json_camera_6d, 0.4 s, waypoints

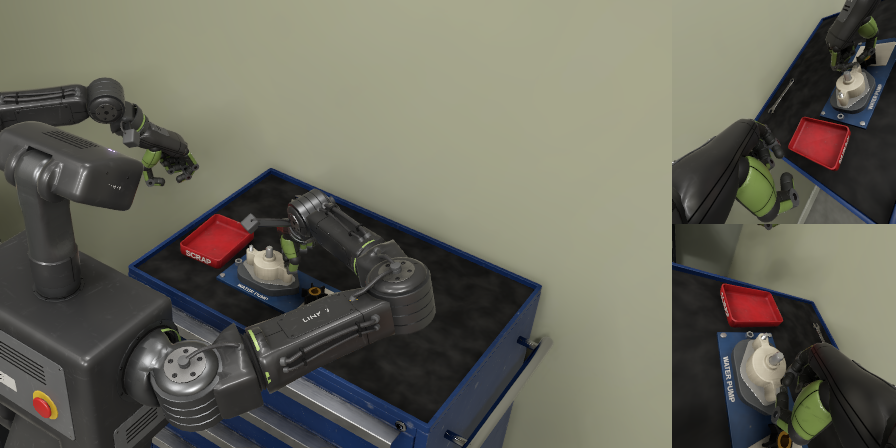R -89 80 1724, -6 81 58, -21 -58 79, 2, tips 18 35 106, 18 59 107, 6 45 66, -10 41 59, -21 40 54. L -324 -77 1777, -6 81 58, -91 20 -37, 11, tips 18 -29 106, 18 -65 108, 7 -44 74, -10 -40 66, -21 -39 59. Base. Camera 2111, 6 -80 -59
{"right": {"position": [-0.089, 0.080, 1.724], "rotation": [-0.976, 0.077, -0.204, -0.210, -0.577, 0.789], "gripper": 0.002, "thumb": [0.018, 0.035, 0.106], "index": [0.018, 0.059, 0.107], "middle": [0.006, 0.045, 0.066], "ring": [-0.010, 0.041, 0.059], "little": [-0.021, 0.040, 0.054]}, "left": {"position": [-0.324, -0.077, 1.777], "rotation": [0.413, 0.551, -0.725, -0.909, 0.201, -0.365], "gripper": 0.011, "thumb": [0.018, -0.029, 0.106], "index": [0.018, -0.065, 0.108], "middle": [0.007, -0.044, 0.074], "ring": [-0.010, -0.040, 0.066], "little": [-0.021, -0.039, 0.059]}, "base": [0.000, 0.000, 0.000]}

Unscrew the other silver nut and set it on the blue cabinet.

{"right": {"position": [-0.090, 0.083, 1.726], "rotation": [-0.911, 0.189, -0.365, -0.406, -0.553, 0.728], "gripper": 0.003, "thumb": [0.018, 0.033, 0.106], "index": [0.018, 0.061, 0.107], "middle": [0.006, 0.045, 0.067], "ring": [-0.009, 0.042, 0.060], "little": [-0.021, 0.040, 0.054]}, "left": {"position": [-0.324, -0.077, 1.777], "rotation": [0.413, 0.552, -0.724, -0.909, 0.201, -0.366], "gripper": 0.011, "thumb": [0.017, -0.029, 0.106], "index": [0.018, -0.065, 0.108], "middle": [0.007, -0.044, 0.075], "ring": [-0.010, -0.041, 0.065], "little": [-0.021, -0.039, 0.059]}, "base": [0.000, 0.000, 0.000]}
